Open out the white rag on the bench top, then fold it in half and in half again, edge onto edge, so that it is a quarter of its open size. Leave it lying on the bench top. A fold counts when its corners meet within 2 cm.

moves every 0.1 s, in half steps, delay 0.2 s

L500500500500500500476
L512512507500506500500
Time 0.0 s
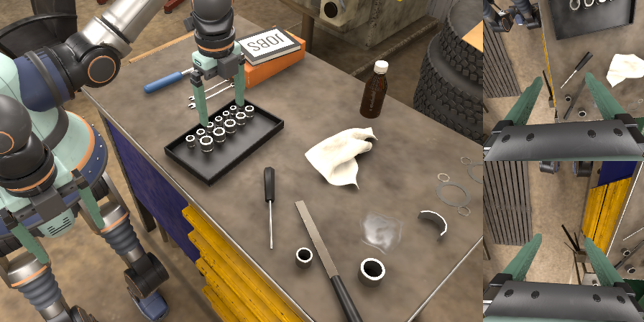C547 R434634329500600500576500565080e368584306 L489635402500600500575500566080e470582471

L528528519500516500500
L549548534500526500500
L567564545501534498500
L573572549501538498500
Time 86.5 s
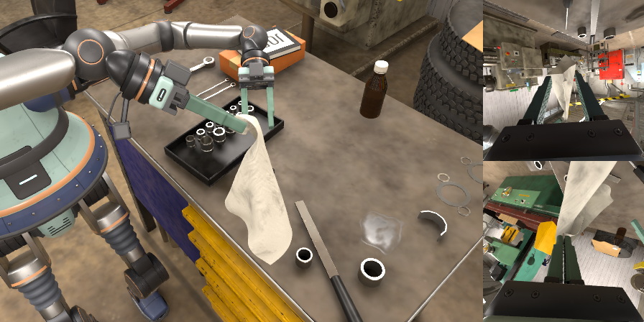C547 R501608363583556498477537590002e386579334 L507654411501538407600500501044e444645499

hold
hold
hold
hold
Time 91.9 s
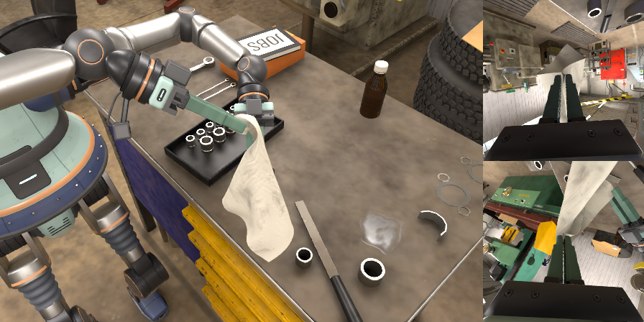C547 R501608363583556498477537590002e387579334 L504653377501537407600500501008e463633492

hold
hold
hold
hold
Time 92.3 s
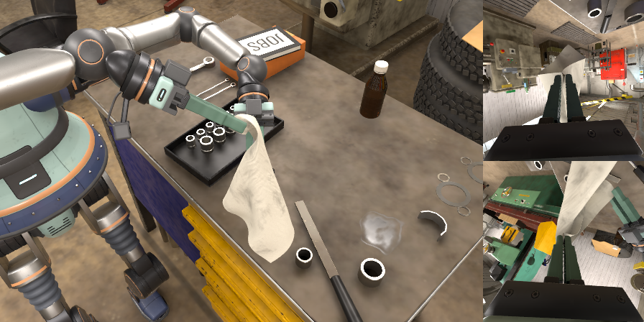C547 R501608363583556498477537590002e387579334 L504653377501538407600500501008e463633492

hold
hold
L500500500500500500495
hold
hold
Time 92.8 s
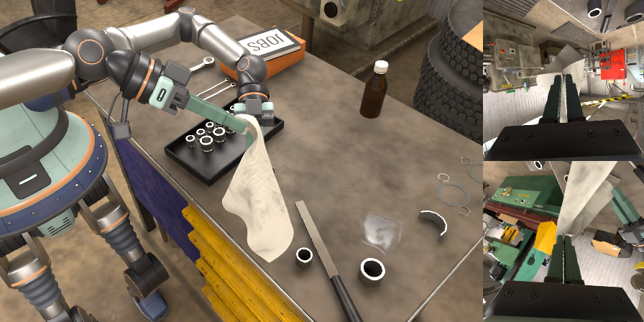C547 R501608363583556498477537590002e386579334 L504653377501538407600500501008e463633492

hold
hold
hold
hold
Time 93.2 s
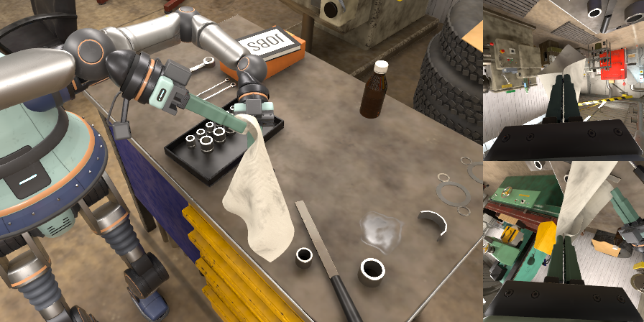C547 R501608363583556498477537590002e386579334 L504653377501538407600500501002e463633492

hold
L506492506502502498500
R500502502 L515484515506502494500
R498504504 L526474524511504487500
R498506506 L537464531515506483500
R499508508502498498500 L541458539518508479500
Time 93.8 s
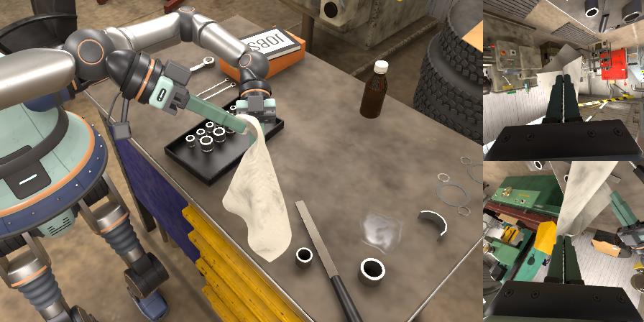C547 R501608363583556498477537590002e387579334 L506651379501539408600498500002e463633492

R499514510 L543458543520508476500
R499520512500498500500 L546460545522510470500
R497524516500496500500 L548462546525514464500
R496532520500496498500 L546466551529518460500
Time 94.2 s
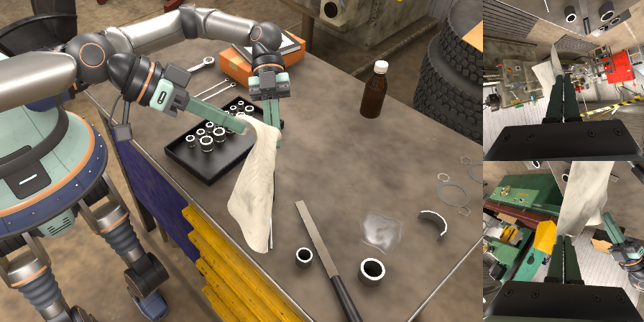C547 R500610365583555499477536590002e386579334 L515643387503551414598483494002e466630490

R496538520500496498500 L544472551531520457500
R494548525500494498500 L544480551531522457500
R492554529498494498500 L542486551529524460500
R490560531498494500500 L538492549529526464500
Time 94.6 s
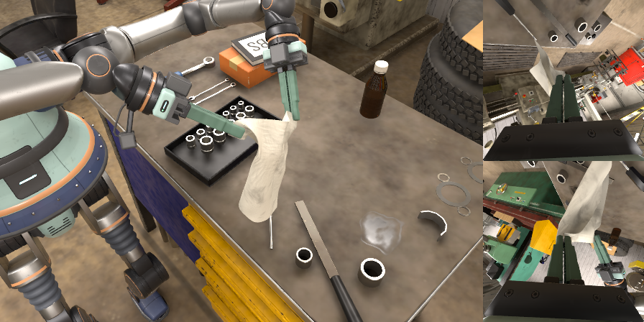C547 R500617369584555502475537590002e387580334 L525635398510565425587458475002e470625487

R488558531498494500500 L534498546527526466500
R490546523 L527502532520520474500
R493530515498496500500 L516502519513512485500
R497516508 L507500510507506491500
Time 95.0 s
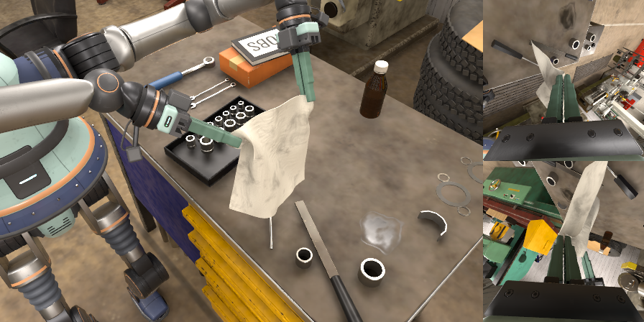C547 R498629375584554505471538588002e388581335 L534633408517576438566444450002e473622484

hold
hold
hold
hold
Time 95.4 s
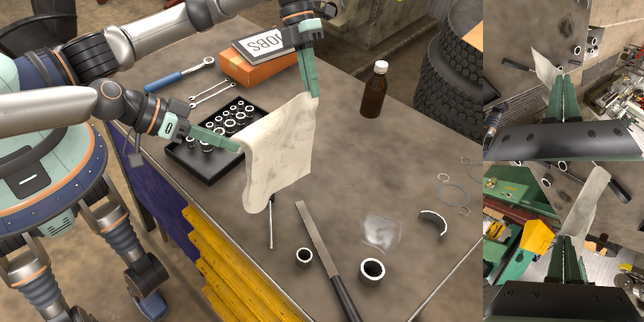C547 R497634377584554506469538587002e389582335 L536633411520579442559443443002e474621483

hold
hold
hold
hold
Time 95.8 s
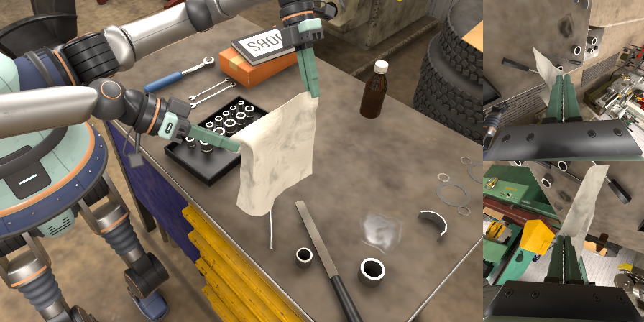C547 R497634377584554506469538587002e389582335 L536633411520579442559443443002e474621483

hold
hold
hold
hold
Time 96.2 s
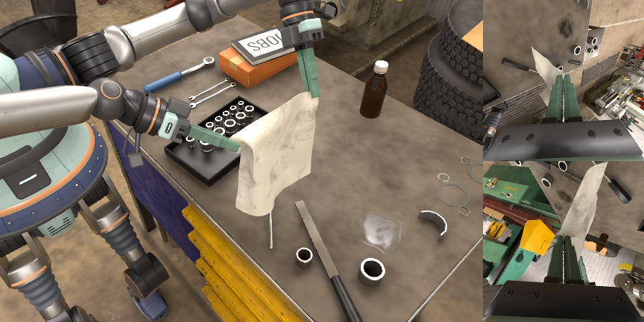C547 R497633377584554506469538587002e389582335 L536633411520579442559443443002e473621483

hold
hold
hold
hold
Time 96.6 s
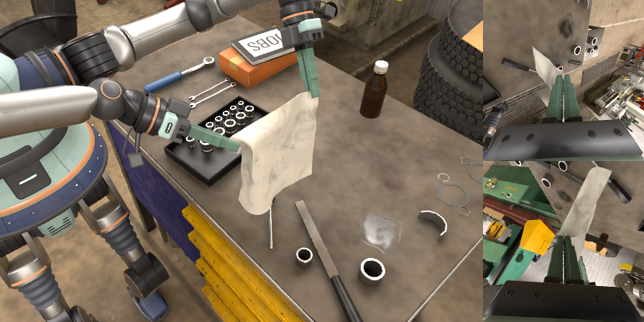C547 R497633377584554506469538587002e389582335 L536633411520579442559443443002e473621483

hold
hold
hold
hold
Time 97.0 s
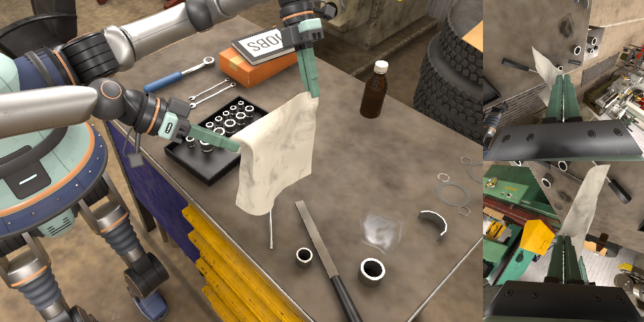C547 R497633377584554506469538587002e389582335 L536633411520579442559443443002e473621483

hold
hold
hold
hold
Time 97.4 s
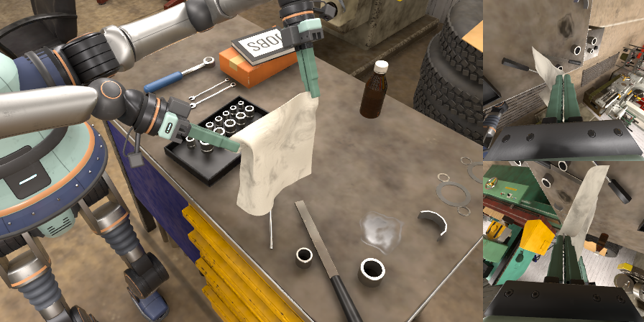C547 R497633377584554506469538587002e389582335 L536633411520579442559443443002e473621483

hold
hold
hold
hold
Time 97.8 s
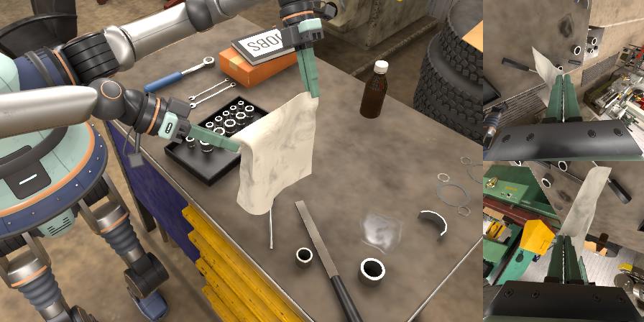C547 R497633377584554506469538587002e389582335 L536633411520579442559443443002e473621483

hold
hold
L502500502
L504500504
L506500506
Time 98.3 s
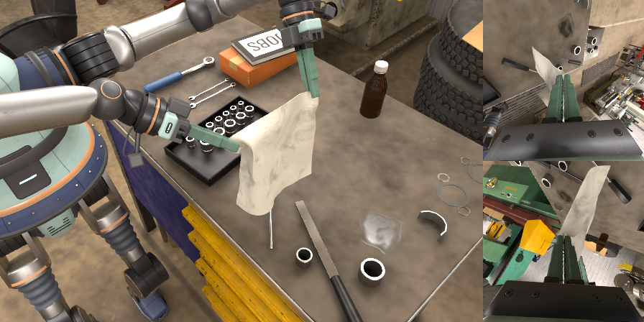C547 R497633377584554506469538587002e389582335 L536633411520579442559443443002e473621483

L509500507
L511502509
L498500498
hold
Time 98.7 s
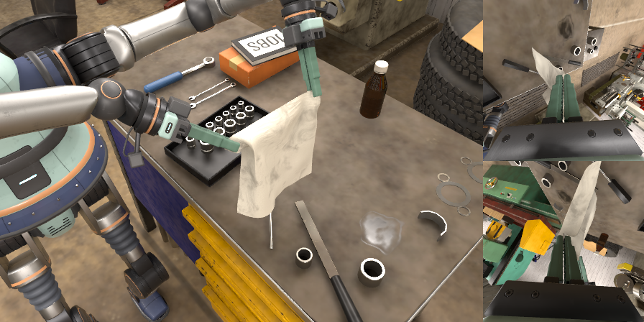C547 R497633377584554506469538587002e389582335 L537633412520579441559443443002e474621483

hold
hold
hold
hold
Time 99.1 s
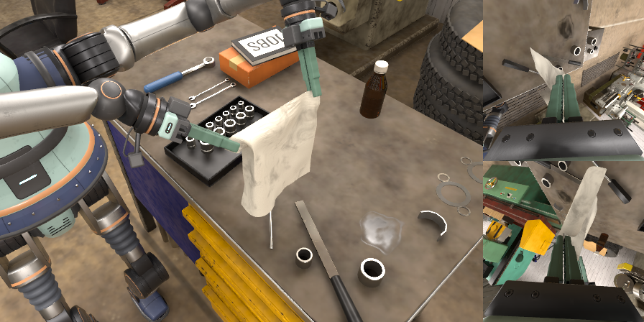C547 R497633377584554506469538587002e389582335 L537633412520579442559443443002e474621483

hold
hold
hold
hold
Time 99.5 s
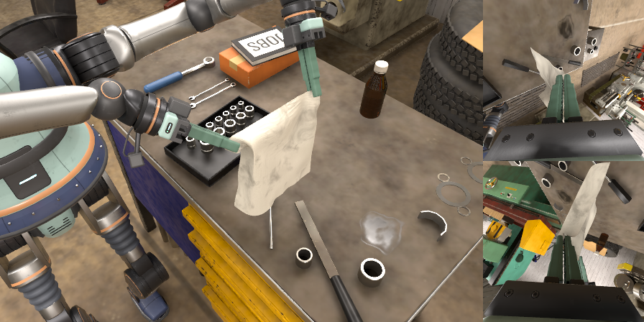C547 R497633377584554506469538587002e389582335 L537633412520579442559443443002e474621483

hold
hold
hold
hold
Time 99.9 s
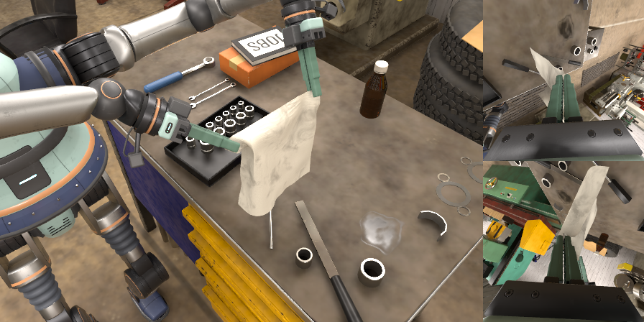C547 R497633377584554506469538587002e389582335 L537633412520579442559443443002e474621483

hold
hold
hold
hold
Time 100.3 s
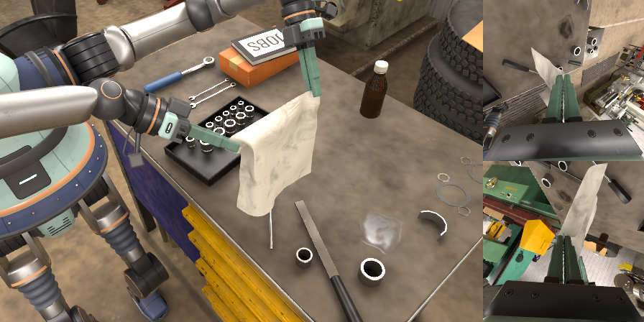C547 R497633377584554506469538587002e389582335 L537633412520579442559443443002e474621483

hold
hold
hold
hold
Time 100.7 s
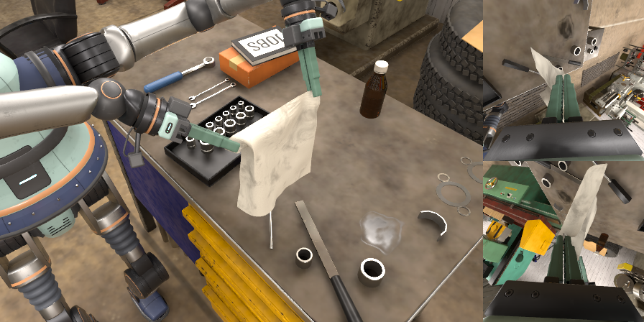C547 R497633377584554506469538587002e389582335 L537633412520579442559443443002e474621483

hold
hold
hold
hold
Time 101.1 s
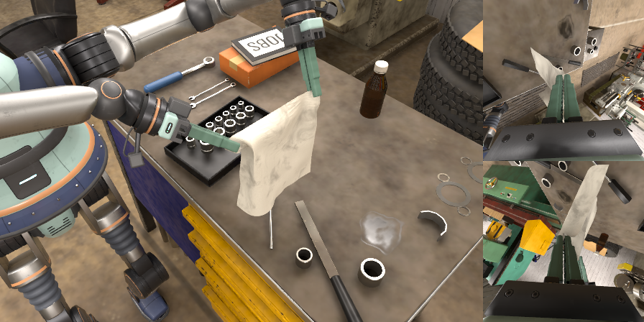C547 R497633377584554506469538587002e389582335 L537633412520579442559443443002e474621483

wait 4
R496502500496500500500 L494502504504498500500
R490504501492498501500 L485504507508496501500
R482506501486498501500 L473504514512492501500
R474508502480496502500 L461506519516490501500
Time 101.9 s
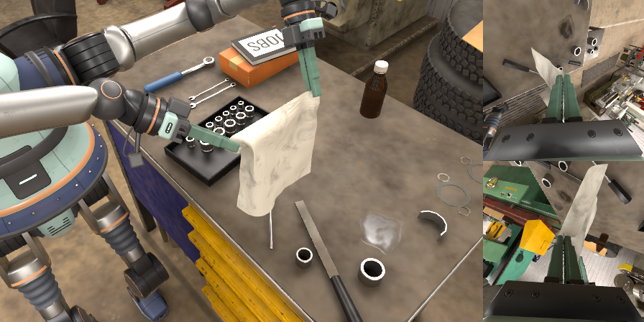C547 R497634377584554505469539587002e389582336 L536634412520579442559443443002e473621483

R470510504478496502500e494490504 L456508521520490500500
R470512504476496502500e498498498 L454510522522488502500
R472514502474496504500e502504498 L456510521522488504500
R472512502472496504500e504506498 L456512523523488506500
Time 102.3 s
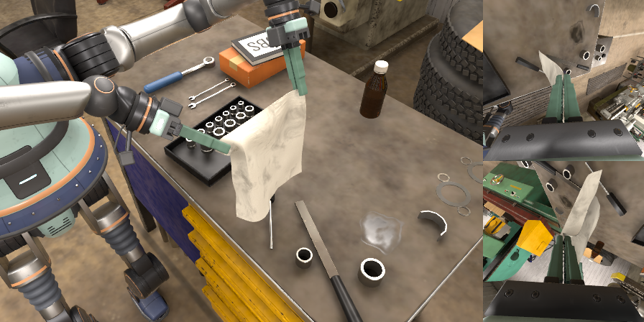C547 R491635378583555500467550580002e388579337 L529635416524585453563450441002e471623485

R472512504472496506500e504506500 L458512523523488506500
R472512504474496506500e506508500 L460514521523490506500
R480510502480498504500e506508500 L471510516516492505500
R488506501488498501500e504506500 L481506510510496505500
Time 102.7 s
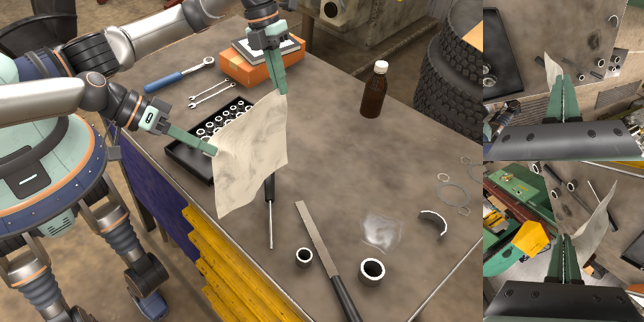C547 R485638378582557491463564568002e388580336 L519637421525592470570462440002e471624486

Re502504500 L492504505504498504500
R498500500498500500500 L498502500
R500500500
hold
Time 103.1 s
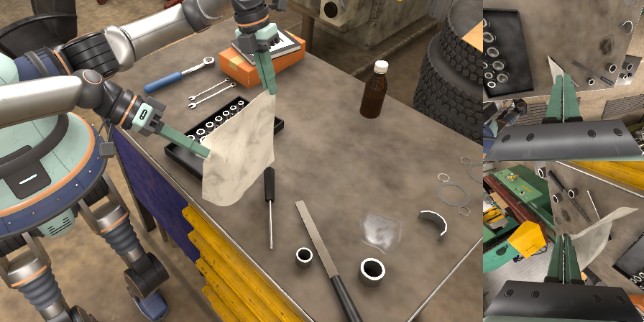C547 R482639379581557487461569560002e389581336 L515639423523595479574469440002e471623486

hold
hold
hold
hold
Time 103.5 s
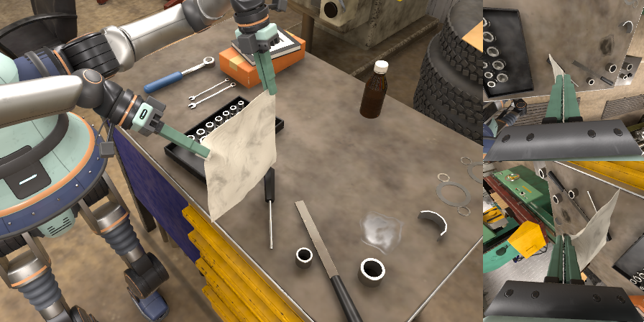C547 R482639379581557486461570560002e389581336 L515639423523595479574469440002e471623486

hold
hold
hold
hold
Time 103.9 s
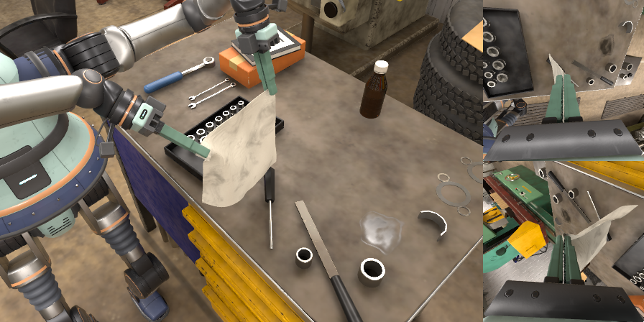C547 R482639379581557487461570560002e389581336 L515639423523595479574469440002e471623486

hold
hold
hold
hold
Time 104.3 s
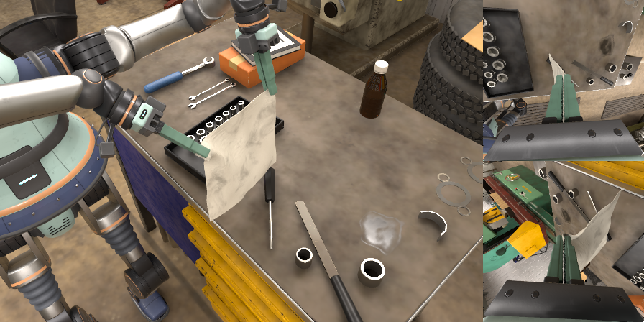C547 R482639379581557487461570560002e389581336 L515639423523595479574469440002e471623486

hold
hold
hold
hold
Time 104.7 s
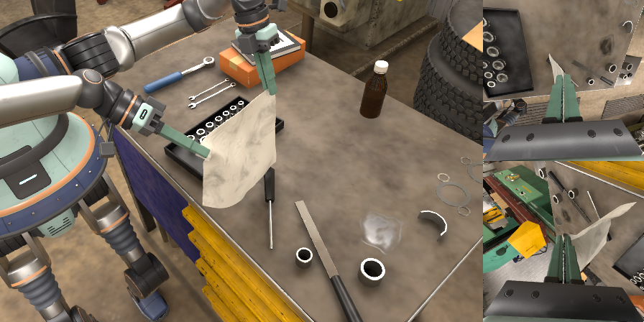C547 R482639379581557487461570560002e389581336 L515639423523595479574469440002e471623486

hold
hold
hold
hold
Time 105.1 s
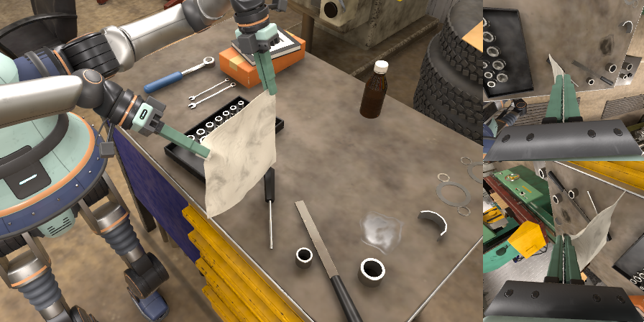C547 R482639379581557487461570560002e389581336 L515639423523595479574469440002e471623486

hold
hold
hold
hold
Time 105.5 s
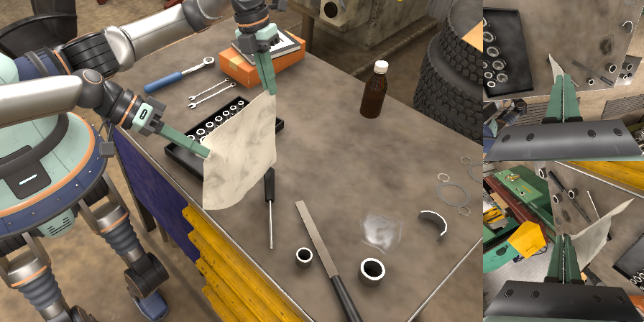C547 R482639379581557487461570560002e389581336 L515639423523595479574469440002e471623486

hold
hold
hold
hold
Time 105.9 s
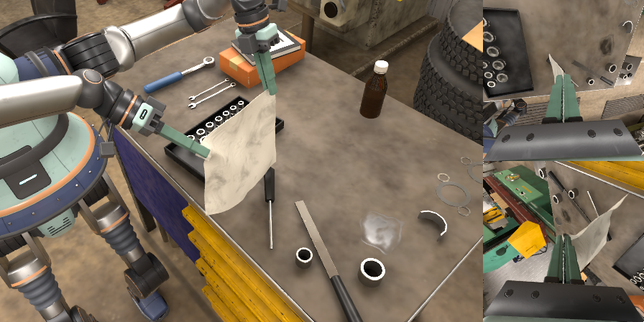C547 R482639379581557487461570560002e389581336 L515639423523595479574469440002e471623486

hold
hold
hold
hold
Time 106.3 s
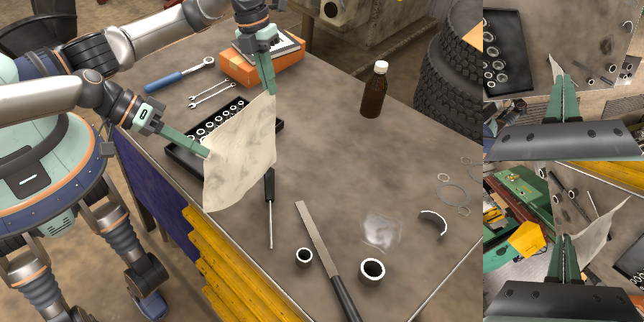C547 R482639379581557487461570560002e389581336 L515639423523595479574469440002e471623486

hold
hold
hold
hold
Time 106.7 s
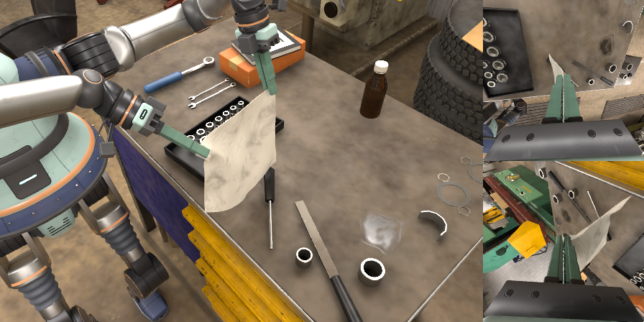C547 R482639379581557487461570560002e389581336 L515639423523595479574469440002e471623486

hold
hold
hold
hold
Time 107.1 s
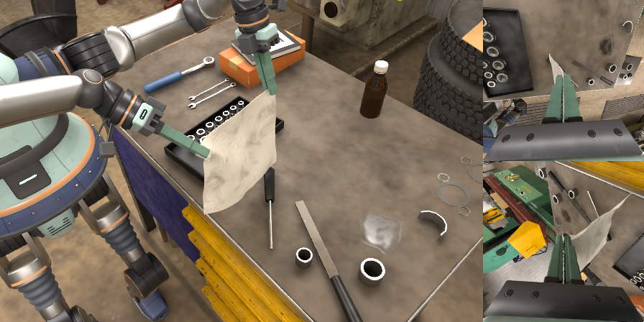C547 R482639379581557487461570560002e389581336 L515639423523595479574469440002e471623486

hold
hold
R509504491 L509504491
R523510482 L521510480502500500500
R540520467498498498500 L538520467
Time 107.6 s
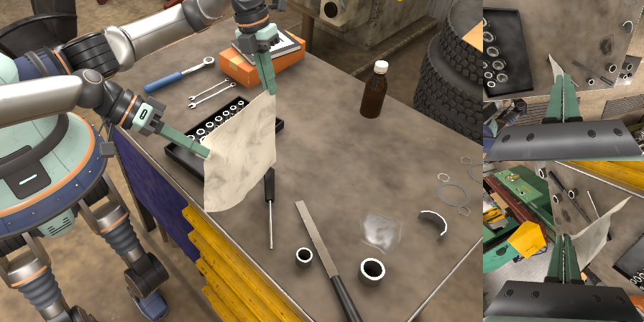C547 R482639379581557487461570560002e389581336 L515639423523595479574469440002e471623486

R553528456498496496500 L553528454
R560532447498496494500 L562532445
R564532443497498492500 L564534443
R564536443497498492500 L562538445
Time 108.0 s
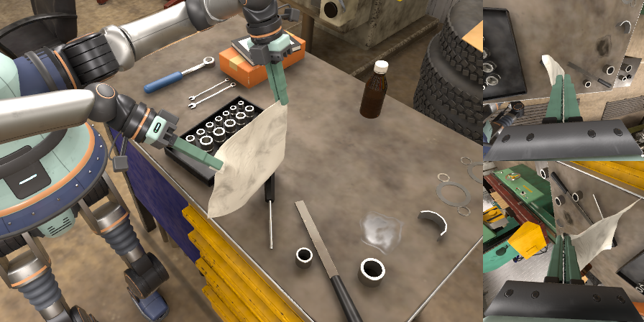C547 R490643372582556487461571559002e391586335 L522643417523595480574470440002e475620482

R560540447497496490500 L560542447
R554550452497496488500 L554552450
R549560458497496488500 L547562456
R537566465495496488500e515582491 L535570465e516496473
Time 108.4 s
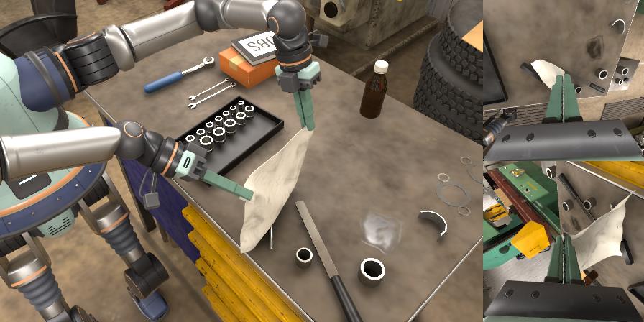C547 R504652360585551488464574557002e395596333 L536651404523595481574470440002e482615472

R526566474493496488500e509588485 L526570476
R517554481495498490500e506568494 L517554485
R509538491498500494500e500546498 L509538491
R504518498 L504518496
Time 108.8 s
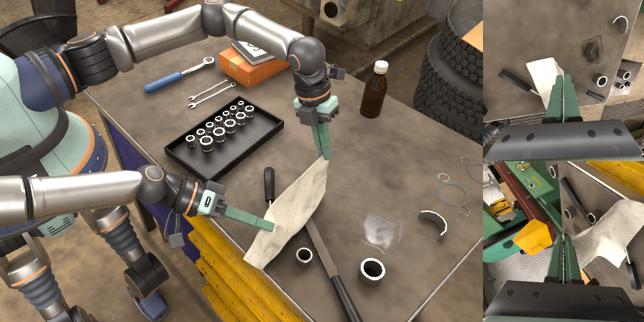C547 R512666353589543489468578553002e398613331 L544666397523595480574470440002e485615464

hold
hold
hold
hold
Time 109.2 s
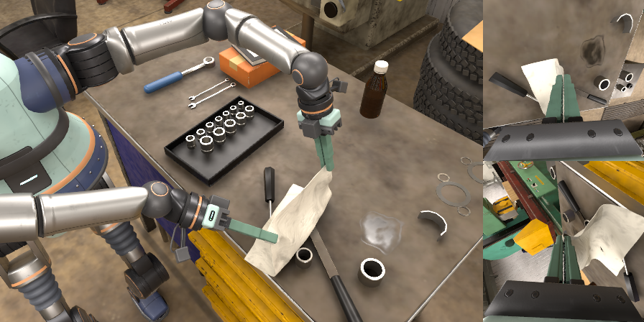C547 R513671351591541489470580553002e399619331 L545671395523595480574469440002e486616463

hold
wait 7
R498506502 L495506508498496496500
R496512506498500502500e502512500 L489512515495492492500
R495522512498500504500e500522500 L480524526493486488500e492506523
